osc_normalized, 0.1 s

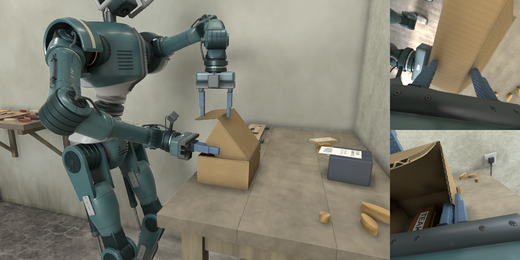R 493 -146 105, 100 4 -8, 4 -100 0, 2. L 470 -86 202, 0 0 -100, 98 18 0, 68. Base. Camera 747 -858 346, -40 89 -23, 91 41 -1

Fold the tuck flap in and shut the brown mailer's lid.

[0.000, 0.000, 0.000, 0.000, 0.000, 0.000, 1.00, 0.028, 0.010, -0.039, 0.000, 0.000, 0.000, -0.21, 0.000, 0.000, 0.000]
